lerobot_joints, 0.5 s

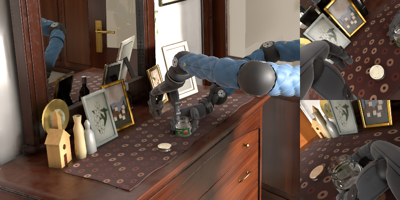R joints 93 2 -117 71 -49 -5 -140, 558 204 26, -25 85 -47, 96 27 -3, 54, tips 17 12 124, 27 81 125, 6 82 125, -14 43 56. L joints -28 108 37 110 93 -52 19, 514 391 148, 0 0 -100, -97 25 0, 73, tips 16 -2 124, 28 -91 125, 6 -92 125, -13 -40 66. Torso joints 344. Camera -296 1724 688, 52 -80 -30, -84 -53 -5
{"right_j1.pos": 92.6, "right_j2.pos": 1.9, "right_j3.pos": -117.3, "right_j4.pos": 71.2, "right_j5.pos": -49.0, "right_j6.pos": -4.9, "right_j7.pos": -139.7, "right_grip.pos": 56, "right_thumb_x.pos": 16.5, "right_thumb_y.pos": 11.6, "right_thumb_z.pos": 123.7, "right_index_x.pos": 26.7, "right_index_y.pos": 81.4, "right_index_z.pos": 124.8, "right_middle_x.pos": 5.6, "right_middle_y.pos": 82.3, "right_middle_z.pos": 125.1, "right_ring_x.pos": -13.6, "right_ring_y.pos": 42.9, "right_ring_z.pos": 56.1, "left_j1.pos": -27.6, "left_j2.pos": 107.6, "left_j3.pos": 36.8, "left_j4.pos": 109.6, "left_j5.pos": 92.8, "left_j6.pos": -51.6, "left_j7.pos": 19.3, "left_grip.pos": 76, "left_thumb_x.pos": 16.2, "left_thumb_y.pos": -1.8, "left_thumb_z.pos": 123.8, "left_index_x.pos": 27.6, "left_index_y.pos": -91.3, "left_index_z.pos": 124.9, "left_middle_x.pos": 5.6, "left_middle_y.pos": -91.7, "left_middle_z.pos": 124.7, "left_ring_x.pos": -13.1, "left_ring_y.pos": -40.1, "left_ring_z.pos": 66.3, "t1.pos": 343.7}

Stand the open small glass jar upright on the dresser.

{"right_j1.pos": 92.6, "right_j2.pos": 1.9, "right_j3.pos": -117.4, "right_j4.pos": 71.3, "right_j5.pos": -49.0, "right_j6.pos": -4.9, "right_j7.pos": -139.7, "right_grip.pos": 77, "right_thumb_x.pos": 16.5, "right_thumb_y.pos": -0.3, "right_thumb_z.pos": 123.7, "right_index_x.pos": 27.9, "right_index_y.pos": 92.8, "right_index_z.pos": 124.8, "right_middle_x.pos": 5.6, "right_middle_y.pos": 93.9, "right_middle_z.pos": 125.1, "right_ring_x.pos": -13.6, "right_ring_y.pos": 40.9, "right_ring_z.pos": 61.6, "left_j1.pos": -27.6, "left_j2.pos": 107.6, "left_j3.pos": 36.8, "left_j4.pos": 109.6, "left_j5.pos": 92.8, "left_j6.pos": -51.6, "left_j7.pos": 19.3, "left_grip.pos": 76, "left_thumb_x.pos": 16.3, "left_thumb_y.pos": -1.8, "left_thumb_z.pos": 123.8, "left_index_x.pos": 28.0, "left_index_y.pos": -91.3, "left_index_z.pos": 124.9, "left_middle_x.pos": 5.6, "left_middle_y.pos": -92.3, "left_middle_z.pos": 124.7, "left_ring_x.pos": -13.3, "left_ring_y.pos": -40.2, "left_ring_z.pos": 65.8, "t1.pos": 343.6}
